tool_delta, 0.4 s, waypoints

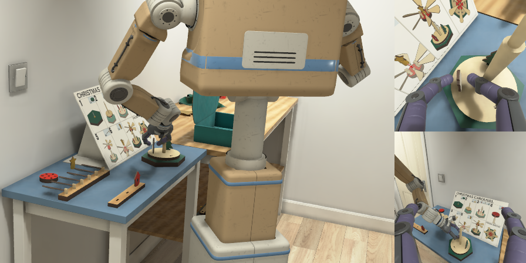R 175 215 2005, -98 7 -19, -18 2 98, 126, tips 0 -74 146, 0 74 147. L -122 594 1952, -22 71 67, 96 5 27, 21, tips 0 19 146, 0 -19 147. Base. Camera 1467, 2 27 96, 100 -7 0

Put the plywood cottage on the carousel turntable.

R500500500 L504500483t500500500i500500500 B500500500
